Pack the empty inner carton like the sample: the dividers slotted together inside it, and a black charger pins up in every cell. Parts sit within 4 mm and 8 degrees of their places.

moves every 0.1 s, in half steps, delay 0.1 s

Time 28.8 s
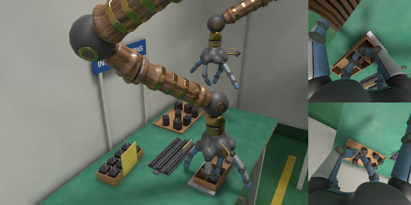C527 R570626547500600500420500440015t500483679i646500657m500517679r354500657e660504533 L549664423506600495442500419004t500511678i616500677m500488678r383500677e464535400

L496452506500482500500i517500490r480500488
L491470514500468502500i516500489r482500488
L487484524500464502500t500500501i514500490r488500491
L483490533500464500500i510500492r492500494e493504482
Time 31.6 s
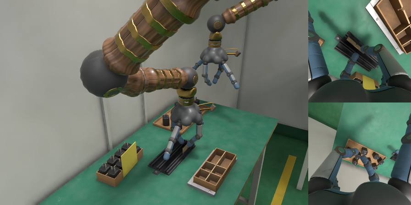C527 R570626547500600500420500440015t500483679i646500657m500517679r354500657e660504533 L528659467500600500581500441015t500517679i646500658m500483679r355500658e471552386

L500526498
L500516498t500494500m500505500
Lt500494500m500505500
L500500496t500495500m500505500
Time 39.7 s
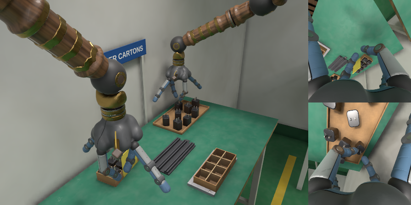C527 R529651562500600500451500587023t500479678i646500657m500522679r354500657e610530518 L474624386501600501441502419016t500518679i646500658m500483679r354500657e440475325

hold
hold
L504498500
hold
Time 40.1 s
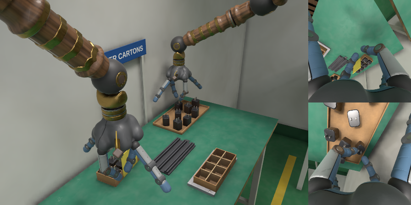C527 R529651562500600500451500587023t500479678i646500657m500522679r354500657e611530518 L474624387501600501441502419016t500518679i646500658m500483679r354500657e440475325

R504504498t500504500m500495500
R504518500500498500500
R502526500500496500500t500504500m500495500
R502522500t500504500m500495500
R504512500t500504500m500495500
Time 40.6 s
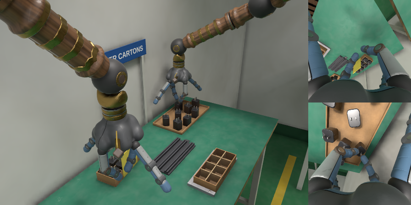C527 R529655562500600500450500586015t500482679i646500657m500517679r354500657e608533516 L475624387501600501441502419016t500518679i646500658m500483679r354500657e440475325

Rt500504500m500494499
R504498500500500500500t500502499m500495497
Rt500507495i495500505m500488492r506500505
R504480498t500513492i493500506m500481488r507500506
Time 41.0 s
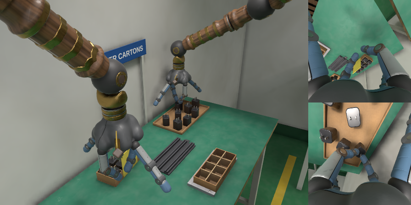C527 R529656562500600500450500586011t500485679i646500657m500515680r354500657e607534514 L474624387501600501441502419016t500518679i646500658m500483679r354500657e440475325

R502444498t500514491i492500506m500480487r508500506
R504422494i492500506m500481488r508500506e533458533
R507424482t500513492i492500506r508500506e533456531
R510442456498498500500i492500505r508500505e535468525
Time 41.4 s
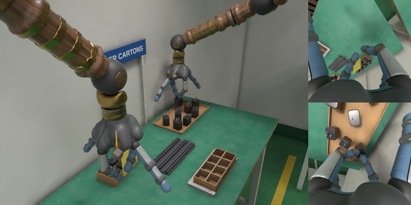C527 R529647561500600500450500586008t500486678i637500664m500514678r363500664e613528520 L474624387501600501441502419016t500518679i646500658m500483679r354500657e440475325

R511466424498496500500i492500505r508500505e535482519
R514484402498496500500i492500505r508500505
R514494392498494500500i492500505r508500505
R514498390498492500500i491500505r509500505e522504503
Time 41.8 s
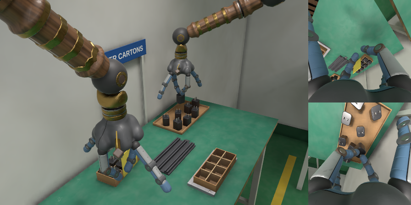C527 R531638547500600500448500585008t500486678i628500671m500514678r372500671e623523525 L475624387501600501441502419016t500518679i646500658m500483679r354500657e440475325

R516500391498492500500i493500504r508500504e514504501
R516498393498492500500e508506498
R516498393498490500500i496500501r504500502e502506498
R514500390498488500500
